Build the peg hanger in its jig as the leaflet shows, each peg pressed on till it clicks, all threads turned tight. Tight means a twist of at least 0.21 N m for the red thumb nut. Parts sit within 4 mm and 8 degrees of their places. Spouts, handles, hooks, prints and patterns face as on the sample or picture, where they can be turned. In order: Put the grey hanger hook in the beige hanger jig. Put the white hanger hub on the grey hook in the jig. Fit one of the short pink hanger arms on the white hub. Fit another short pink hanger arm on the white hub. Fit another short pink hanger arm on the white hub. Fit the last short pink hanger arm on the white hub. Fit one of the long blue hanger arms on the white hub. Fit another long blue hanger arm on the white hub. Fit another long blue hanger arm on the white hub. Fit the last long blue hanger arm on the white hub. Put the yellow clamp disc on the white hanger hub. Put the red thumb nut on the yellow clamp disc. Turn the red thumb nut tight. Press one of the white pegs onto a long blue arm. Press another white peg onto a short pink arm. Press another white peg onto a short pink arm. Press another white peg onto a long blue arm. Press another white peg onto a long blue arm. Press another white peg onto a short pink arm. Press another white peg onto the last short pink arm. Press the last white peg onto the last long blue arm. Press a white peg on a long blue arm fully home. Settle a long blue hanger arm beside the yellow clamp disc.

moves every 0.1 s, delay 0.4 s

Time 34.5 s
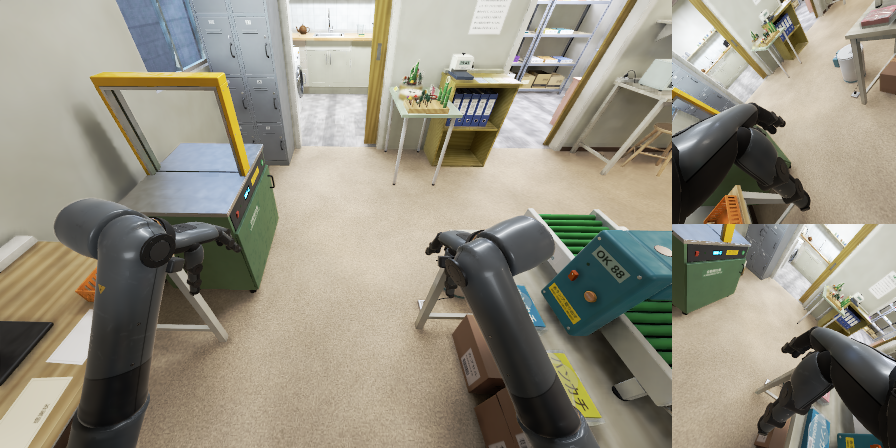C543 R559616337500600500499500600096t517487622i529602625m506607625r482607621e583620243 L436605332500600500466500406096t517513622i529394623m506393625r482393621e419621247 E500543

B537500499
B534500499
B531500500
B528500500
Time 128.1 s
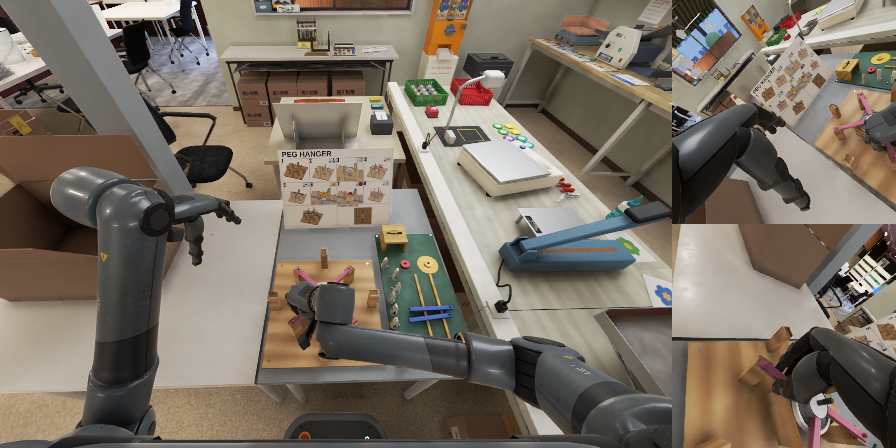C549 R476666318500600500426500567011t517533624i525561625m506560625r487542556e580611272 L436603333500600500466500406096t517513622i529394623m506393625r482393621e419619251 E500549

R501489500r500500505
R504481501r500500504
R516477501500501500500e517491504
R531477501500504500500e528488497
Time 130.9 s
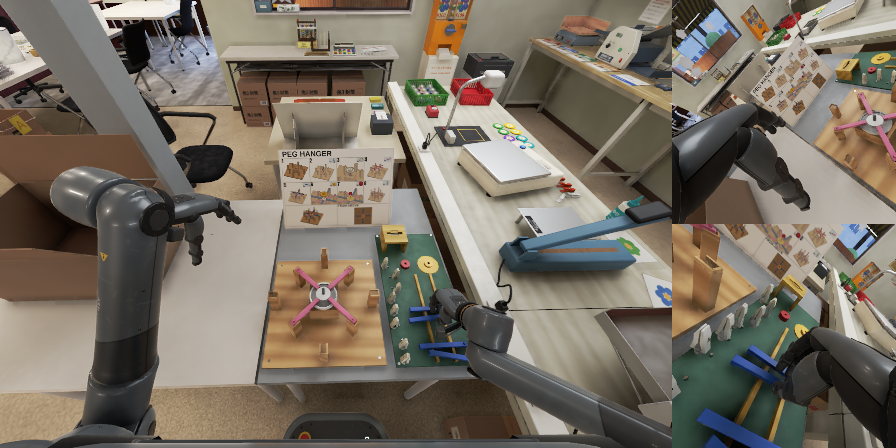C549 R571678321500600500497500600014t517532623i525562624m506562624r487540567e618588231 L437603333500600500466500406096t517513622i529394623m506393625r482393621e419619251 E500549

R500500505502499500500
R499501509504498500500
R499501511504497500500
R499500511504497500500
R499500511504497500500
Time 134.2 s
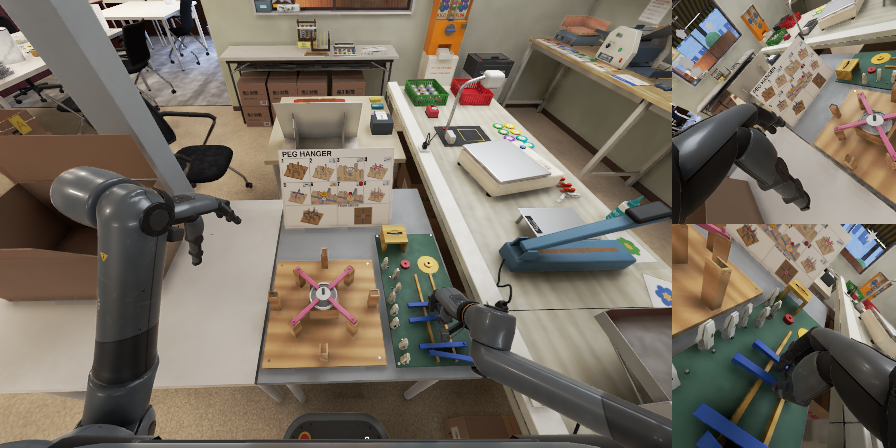C549 R571678322500600500488500599015t517531623i525562624m506562624r487540567e619586233 L437603333500600500466500406096t517513622i529394623m506393625r482393621e419619251 E500549

R500509500
R500507500
R500504500e500500503
Re501499503
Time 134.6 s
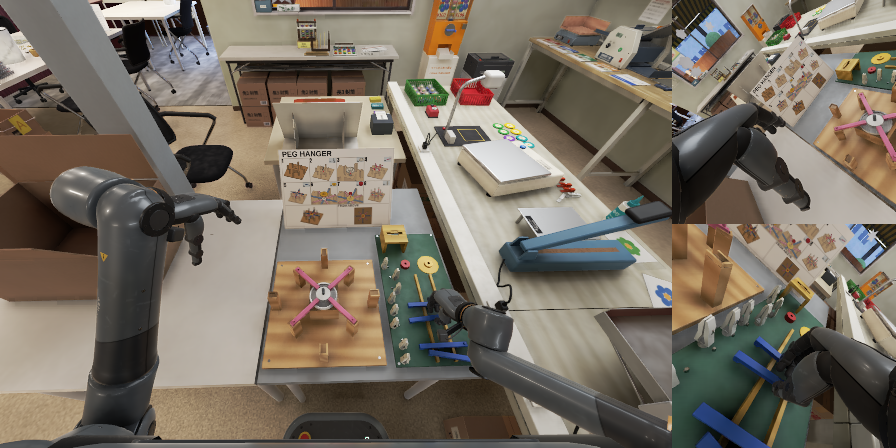C549 R571681322500600500489500599015t517531623i525562624m506562624r487540567e618588233 L437603333500600500466500406096t517513622i529394623m506393625r482393621e419619251 E500549

Rm500501501
Rt500502500i500498500m500498500
Rt500505500i500496500m500496500
Rm500495500
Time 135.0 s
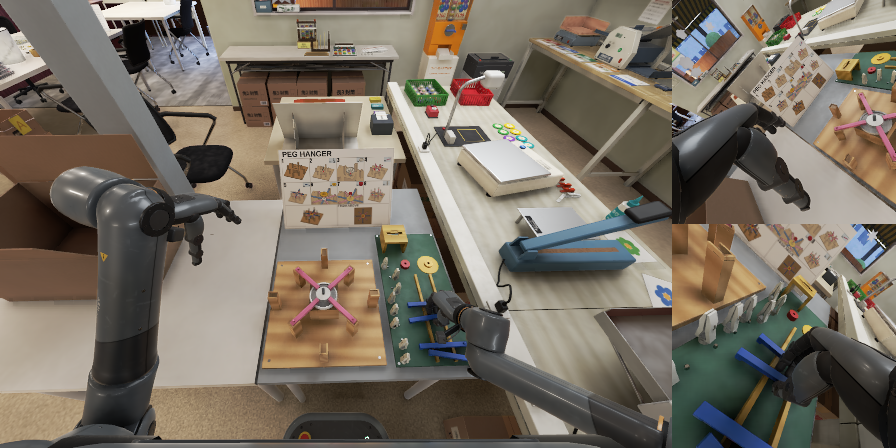C549 R571683322500600500488500599015t517531623i525563624m506562624r487540567e617590234 L437603333500600500466500406096t517513622i529394623m506393625r482393621e419619251 E500549

Rt500505500i500496500m500495500
Rt500502499i500500499m500499499r500500499
Rt500506498i500498499m500498498r500500498
Rt501510496i500496498m500497497r500500497
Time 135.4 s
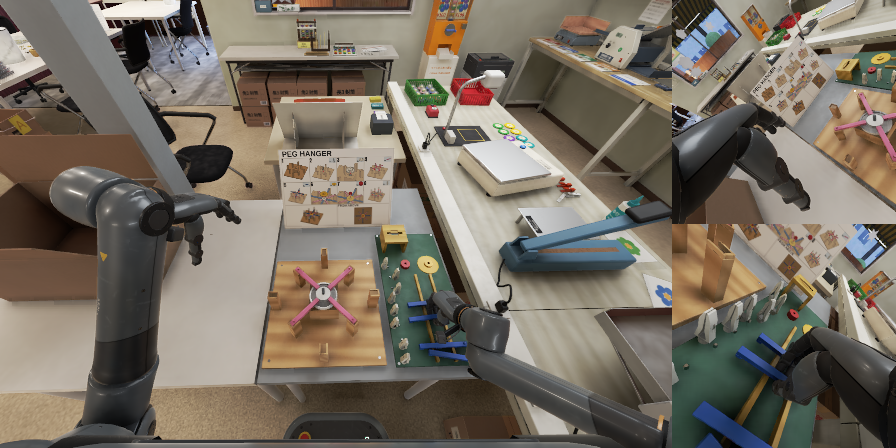C549 R571683322500600500488500599010t517533624i525560625m506560625r487540567e617589234 L437603333500600500466500406096t517513622i529394623m506393625r482393621e419619251 E500549

Rt501510497m500496498r500500497
Rr500500497
Rr500500497
Rr500500497
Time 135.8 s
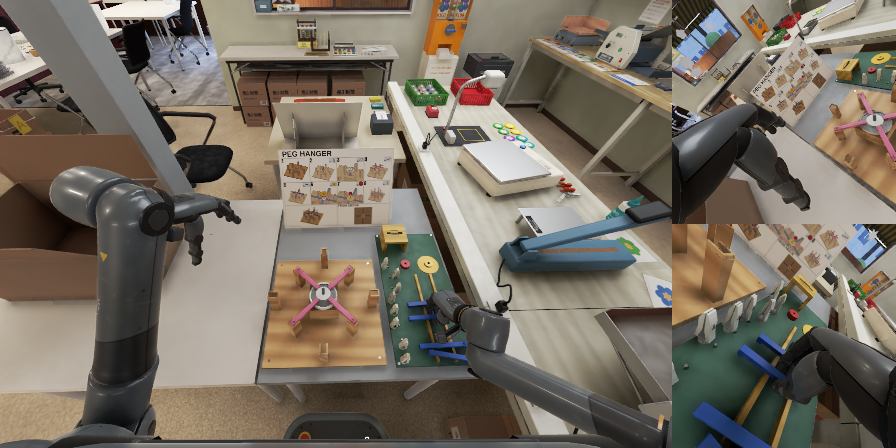C549 R571683322500600500488500599009t517534624i525560624m506559624r487540566e617589234 L437603333500600500466500406096t517513622i529394623m506393625r482393621e419619251 E500549

Rr500500497
hold
R500499500r500501497
R499491500
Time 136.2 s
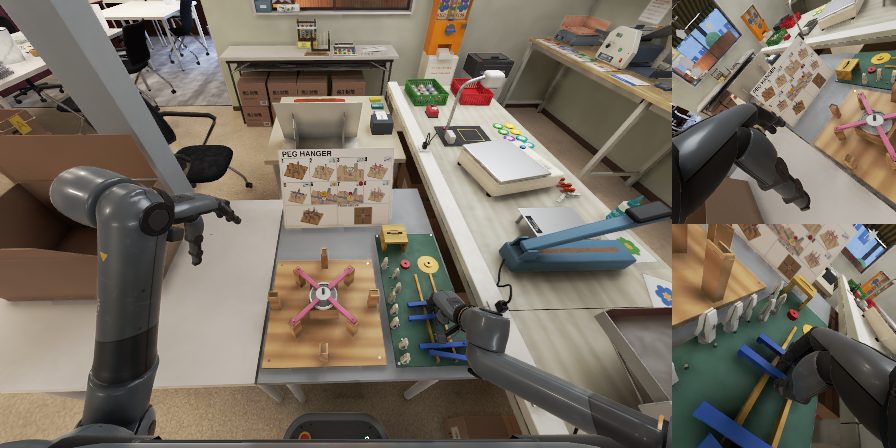C549 R571683322500600500488500599008t517535623i525560624m506559624r487540562e617589234 L437603333500600500466500406096t517513622i529394623m506393625r482393621e419619251 E500549

R498481500
R492472503499497500500r500501498
R483467507498493500500
R469466513497485499500
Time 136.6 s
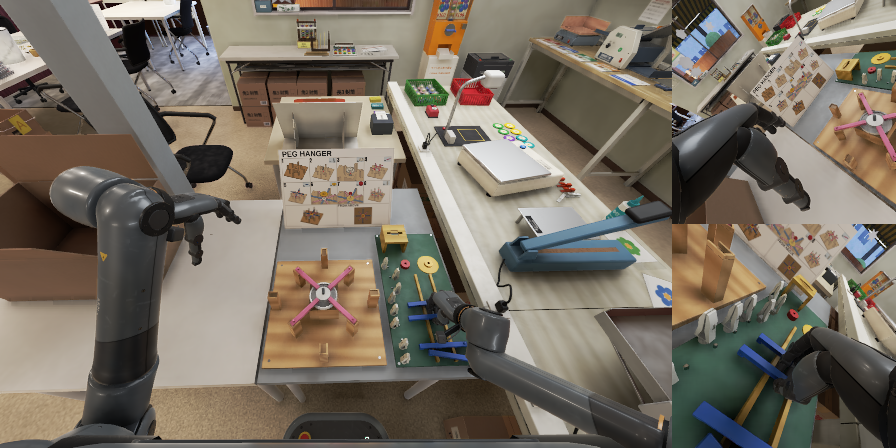C549 R571683322500600500488500599008t517535623i525560624m506559624r487541559e617589234 L436603333500600500466500406096t517513622i529394623m506393625r482393621e419619251 E500549

R456469519495476499500
R448475523494470498500
R444481525493467497500
R441486525494466497500
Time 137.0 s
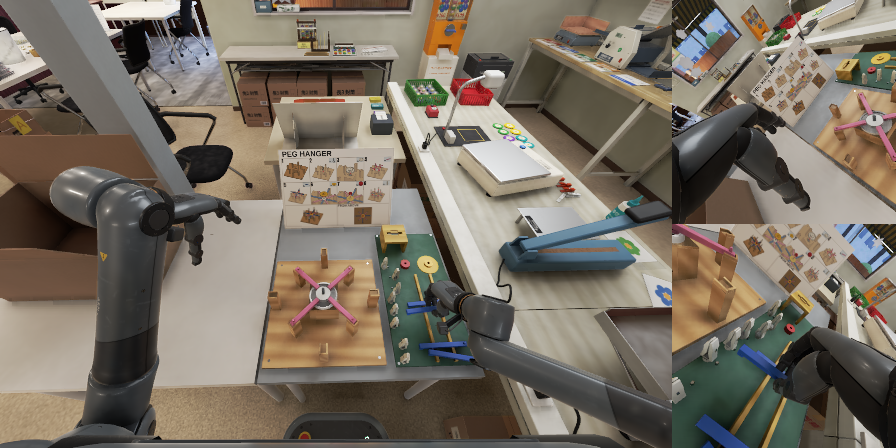C549 R568672324500600499484501599008t517535623i525560624m506559624r487542557e621582237 L436602333500600500466500406096t517513622i529394623m506393625r482393621e419619251 E500549

R440488525494466496500
R439490524495466495500
R439490524496466495500
R440491524497466495500
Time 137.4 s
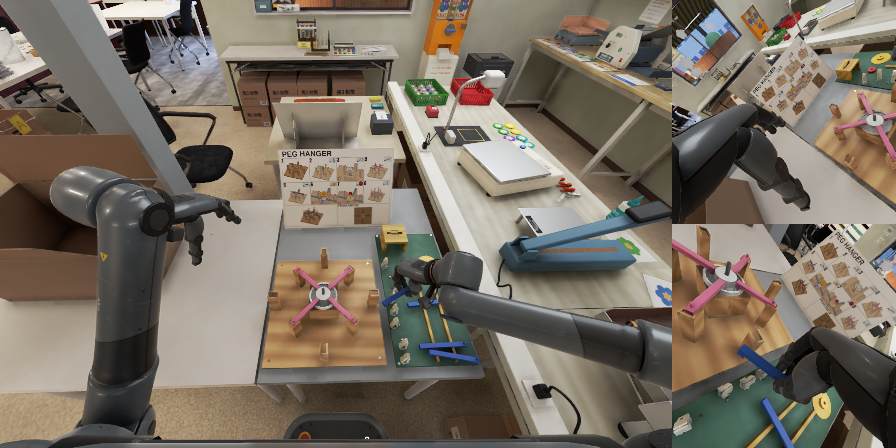C549 R544661334507599492441511580008t517535623i525560624m506559624r487542556e619577259 L436603333500600500466500406096t517513622i529394623m506393625r482393621e419619251 E500549

R441492524497466494500
R444494522498470495500
R449497519499476496500e439497530
R460501515500485497500e450498519
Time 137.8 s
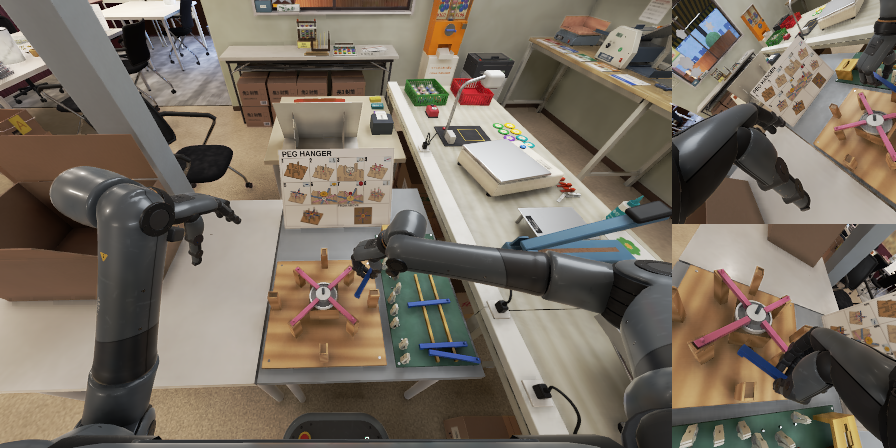C549 R522658343517598490414520546008t517535623i525560624m506559624r487542556e603578286 L436603333500600500466500406096t517513622i529394623m506393625r482393621e419619251 E500549

R469504513501492499500e460501511
R481509508501496500500
R491511504
R497510502
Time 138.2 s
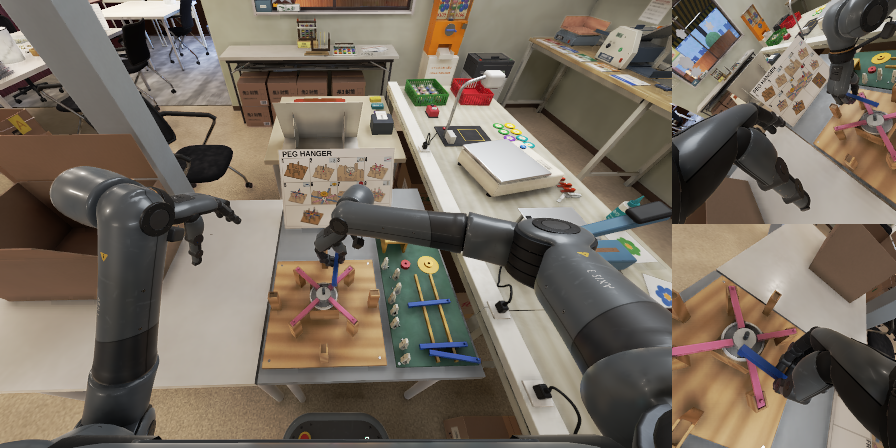C549 R496656353529596498404529502008t517535623i525560624m506559624r487542556e577577304 L437603333500600500466500406096t517513622i529394623m506393625r482393621e419619251 E500549

R500507501
hold
R500501500
hold
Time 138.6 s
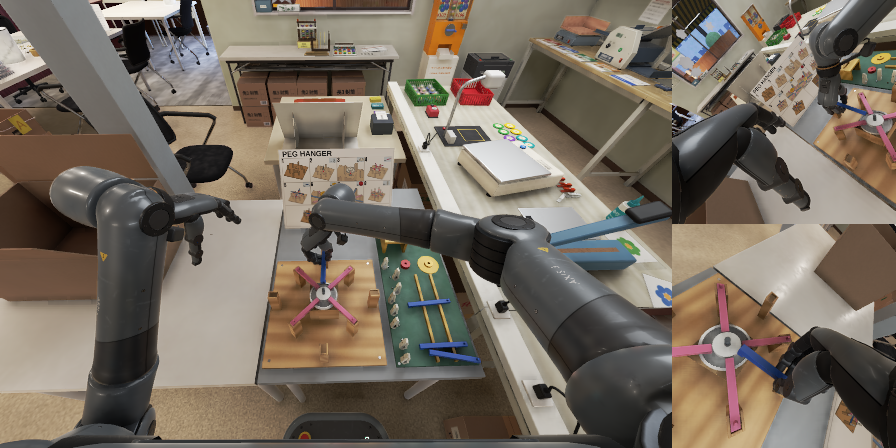C549 R489659356530596499405530497008t517535623i525560624m506559624r487542556e564578307 L437603333500600500466500406096t517513622i529394623m506393625r482393621e419619251 E500549

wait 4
R500501499499500500500
R500503499498500499500
R500508500
R500512500500498501500
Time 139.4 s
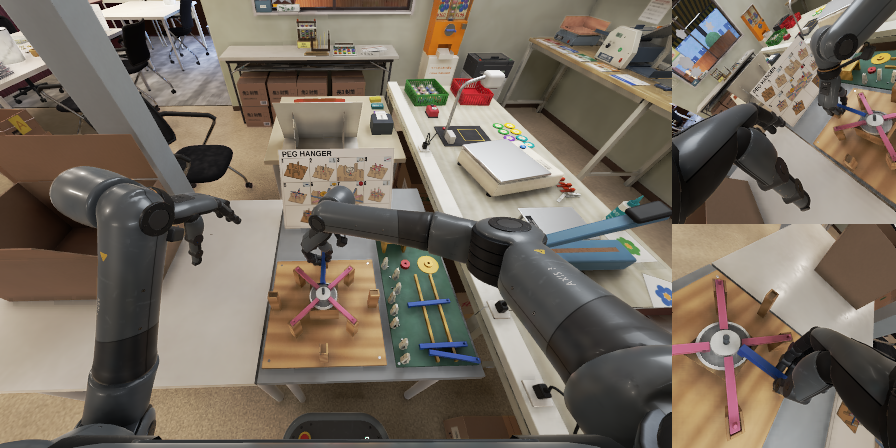C549 R489661356529596500404529497008t517535623i525560624m506559624r487542556e563579307 L437603333500600500466500406096t517513622i529394623m506393625r482393621e419619251 E500549

R501510500500495508500
R502504500499493516500t500507498i500496499m500497499r500501500
R505502500499497519500t500502500i500499500m500499500r500501500
R506502500500503519500t500499500i500501500m500501500r500499500
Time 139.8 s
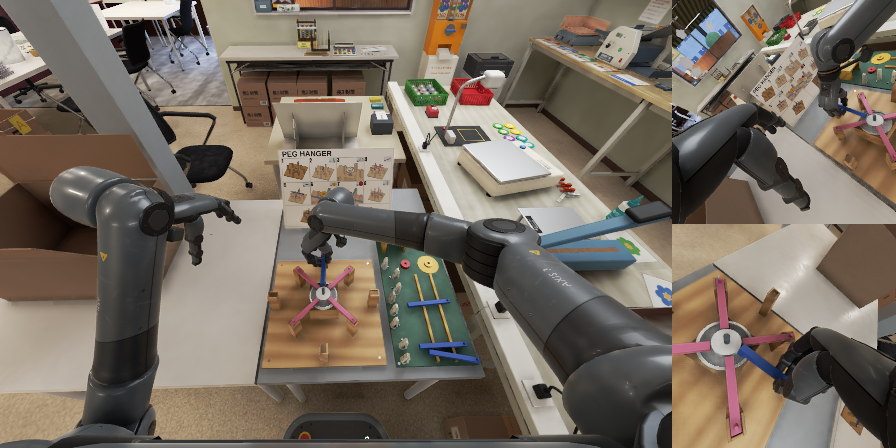C549 R489663356530595498405530496008t517535623i525560624m506559624r487542556e562579307 L437603333500600500466500406096t517513622i529394623m506393625r482393621e419619251 E500549

R504502500500504512500t500499500i500501500m500502500r500499500
Rt500498500i500502500m500502500
Rt500498500i500503500m500502500
Rt500498500m500502500
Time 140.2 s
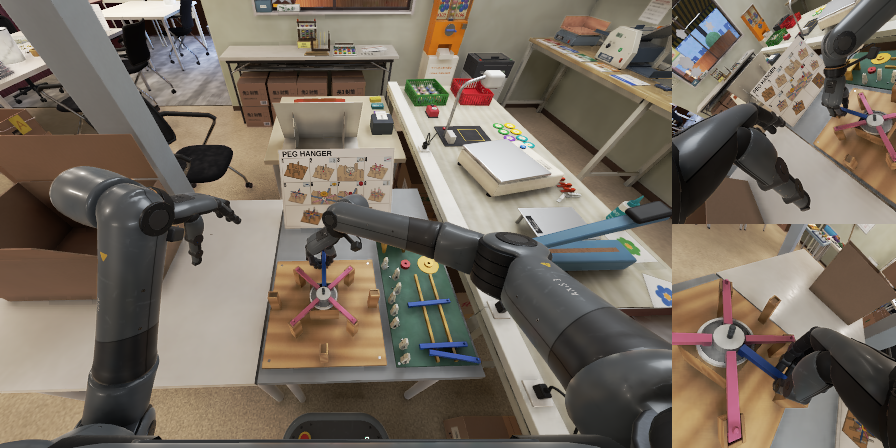C549 R489666356508600498401508491009t517534624i525560624m506559624r486543556e566584303 L436603333500600500466500406096t517513622i529394623m506393625r482393621e419619251 E500549

Rt500497500i500501500m500502500r500499503
Ri500501500m500502500r500499505
R499499500t500498500r500499505
R496499500r500499506
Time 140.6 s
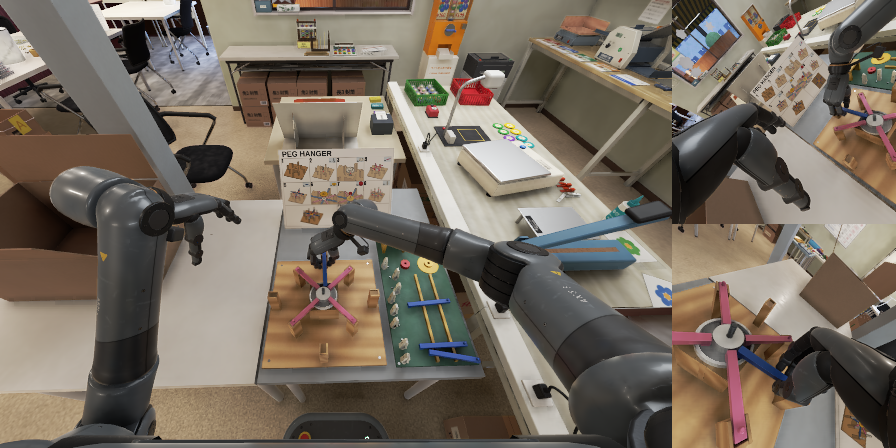C549 R490666356501600498400501493014t517532624i525563624m506562624r487542556e571587301 L437603333500600500466500406096t517513622i529394623m506393625r482393621e419619251 E500549

R495500500r500500505
Rr500500504
hold
R502499500r500500501
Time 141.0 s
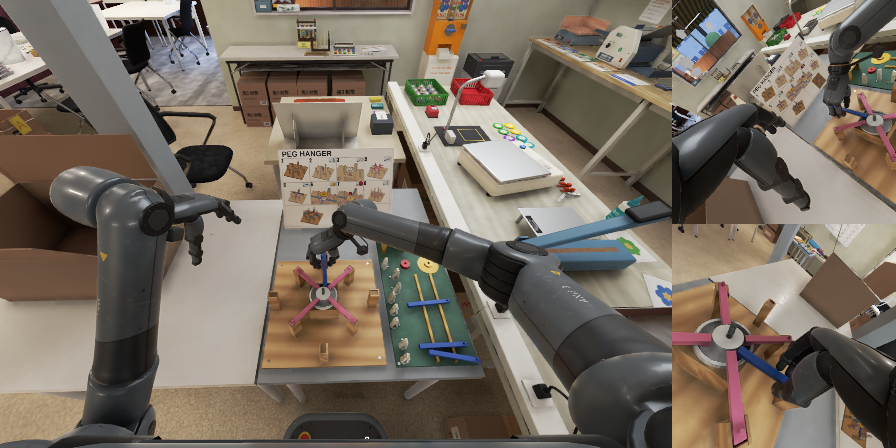C549 R489666356501600498400501493018t517530624i525564624m506564624r487541561e570587301 L436603333500600500466500406096t517513622i529394623m506393625r482393621e419619251 E500549

R503493499
R503484499
R510478497500497500500e517488502
R524476493500493500500e527486498
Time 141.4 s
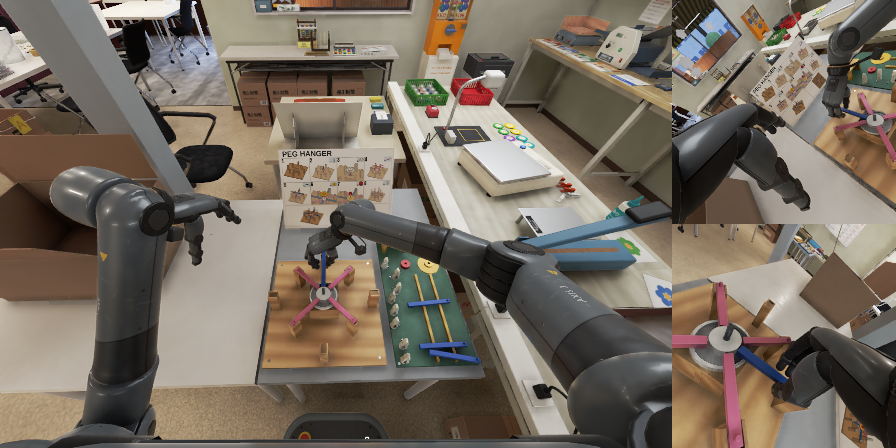C549 R488666356501600498400501493018t517530623i525564624m506564624r487540566e569587301 L437603333500600500466500406096t517513622i529394623m506393625r482393621e419619251 E500549

R541481488500485501500e532488494
R556491483500474501500
R564501481499465500500
R566507481499460500500
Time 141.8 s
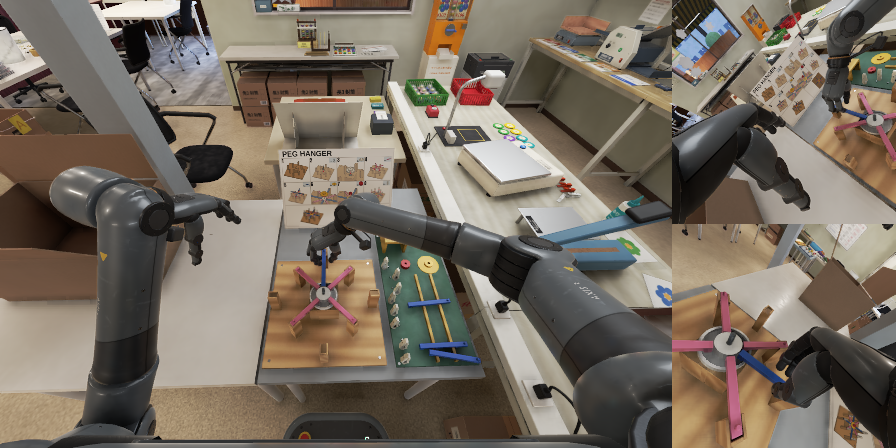C549 R492659355502600499400501490018t517530623i525564624m506564624r487540566e574584302 L437603333500600500466500406096t517513622i529394623m506393625r482393621e419619251 E500549

R566510481499459500500
R566512480499459500500e513494495
R566513480499459500500e512493496
R567515480499459500500e513494494
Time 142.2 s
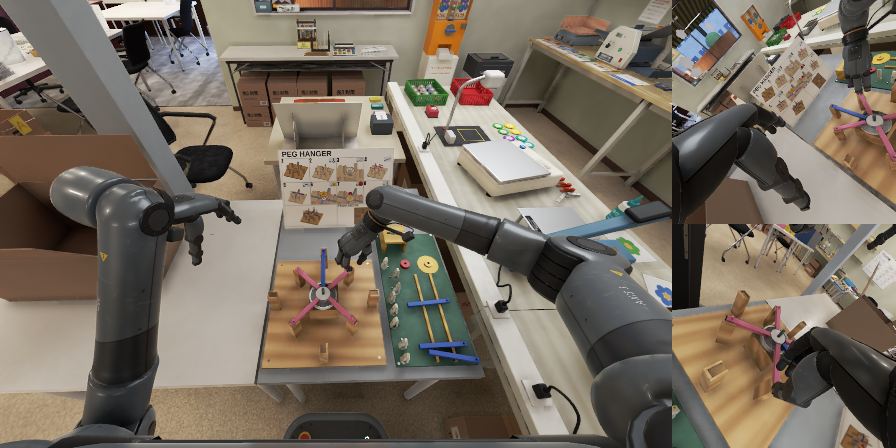C549 R515656349501600500412501452018t517530623i525564624m506564624r487540566e586580299 L436603333500600500466500406096t517513622i529394623m506393625r482393621e419619251 E500549

R564517481499461500500e513496492
R560520482499464500500e513498490
R551522485499471499500
R540524488500481499500
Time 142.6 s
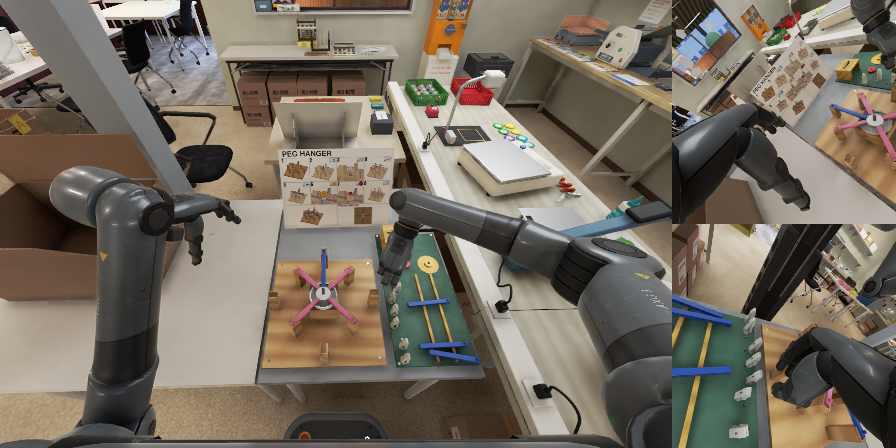C549 R543661340500600501454501411018t517530623i525564624m506564624r487540566e593578296 L437602333500600500466500406096t517513622i529394623m506393625r482393621e419619251 E500549

R526523492500490499500
R514520495
R505516498500499500500
R501511499
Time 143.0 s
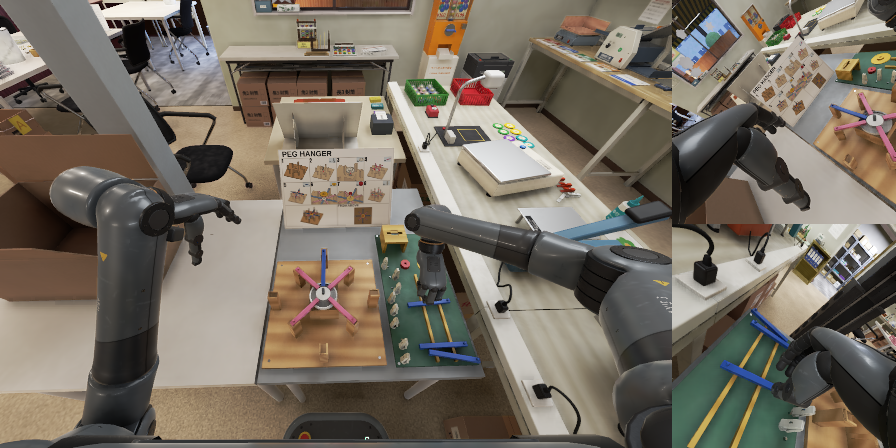C549 R567669334500600500500500400018t517530623i525564624m506564624r487540566e598577292 L436603333500600500466500406096t517513622i529394623m506393625r482393621e419619251 E500549

R500506500
hold
hold
hold
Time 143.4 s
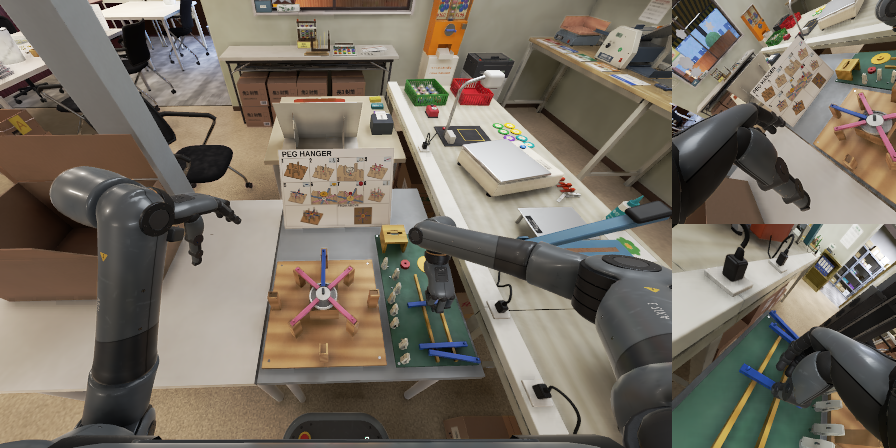C549 R572677332500600500505500400018t517530623i525564624m506564624r487540566e598580290 L437603333500600500466500406096t517513622i529394623m506393625r482393621e419619251 E500549

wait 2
R500503501500497500500
R500506503500495500500
R499509502500496500500
R500510501
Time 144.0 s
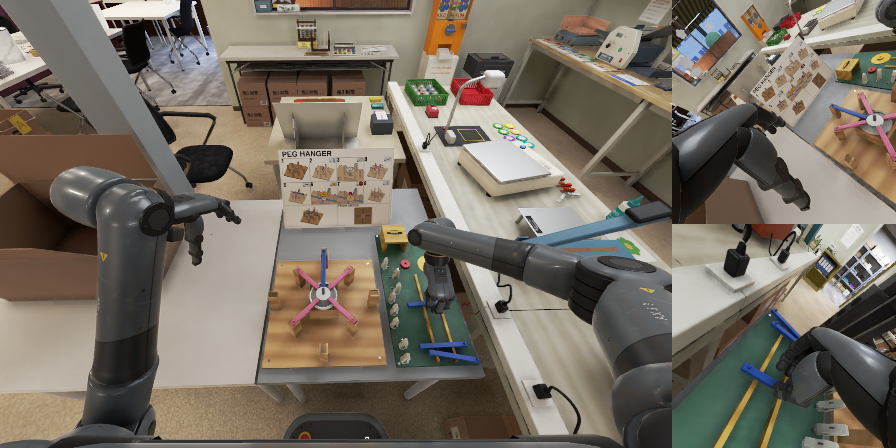C549 R572678332500600500505500400018t517530623i525564624m506564624r487540566e597581290 L437603333500600500466500406096t517513622i529394623m506393625r482393621e419619251 E500549

R500510499
R501507499
R500503500
hold
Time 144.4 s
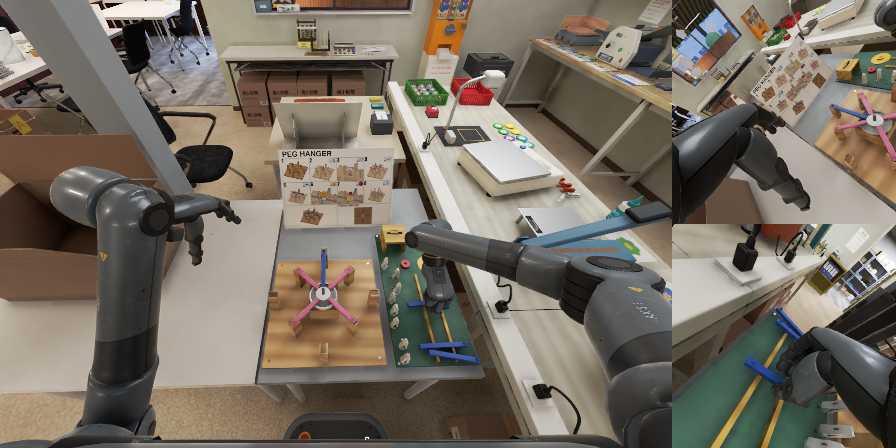C549 R572681333500600500510500401018t517530623i525564624m506564624r487540566e595583291 L437603333500600500466500406096t517513622i529394623m506393625r482393621e419619251 E500549

hold
R500500500t500503500i500498500m500498500
Rt500505500i500496500m500495500
hold
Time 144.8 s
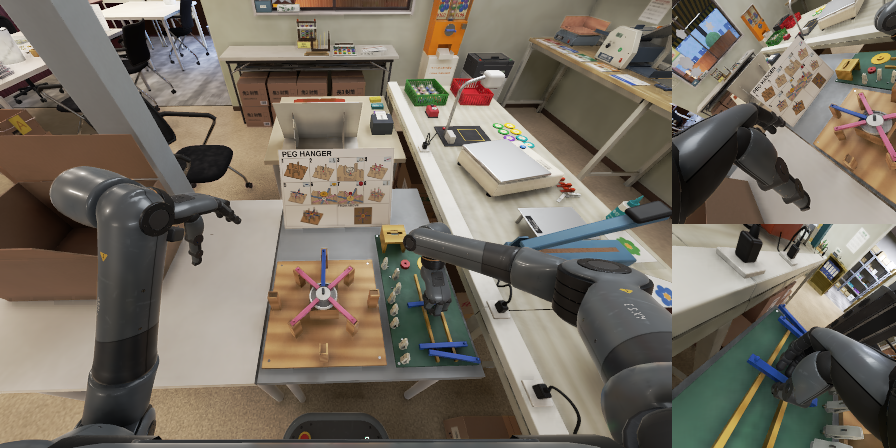C549 R572684333500600500510500401018t517530623i525564624m506564624r487540566e593584291 L436603333500600500466500406096t517513622i529394623m506393625r482393621e419619251 E500549

Rt500504500i500496500m500495500
Rt500504500i500496500m500495500
Rt500499500i500498500m500501500
Rt500504499m500499499
Rt501508497i500498499m500497498r500500498
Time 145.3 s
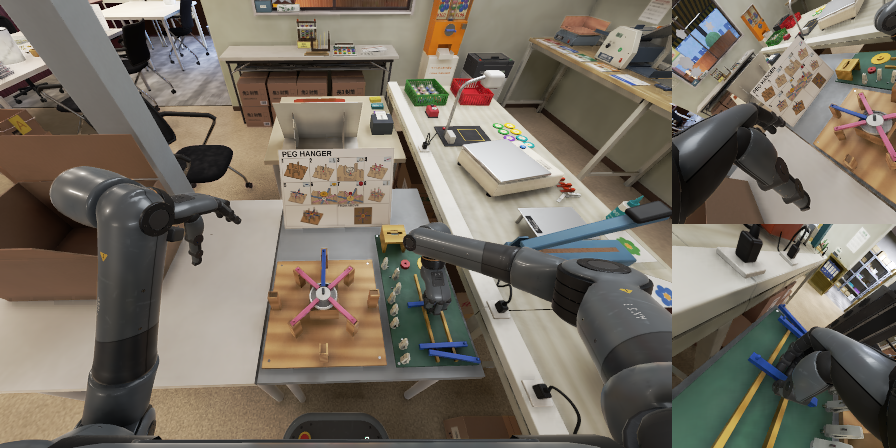C549 R572684333500600500510500401011t517533624i525561624m506560625r487540566e593584291 L436603333500600500466500406096t517513622i529394623m506393625r482393621e419619251 E500549

Rt501512497i500497499m500495498r500500497
Ri500496498
Rt501510497i500495498m500494498r500500497
Rr500500497
